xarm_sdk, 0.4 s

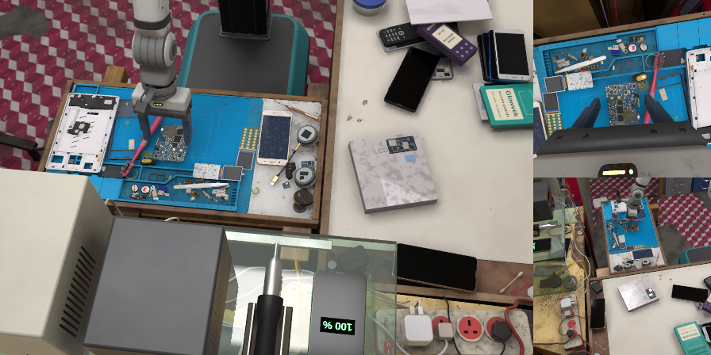R 657 -36 49, 28 -1 -96, -5 -100 0, 79. Camera 1295 282 1115, -46 -8 -88, -11 99 -3
arm.set_servo_cartesian([656.9, -36.0, 49.2, -179.7, -16.3, -3.2])
arm.set_gripper_position(612)

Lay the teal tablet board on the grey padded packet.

arm.set_servo_cartesian([655.7, -35.8, 42.8, -180.0, -16.4, -3.0])
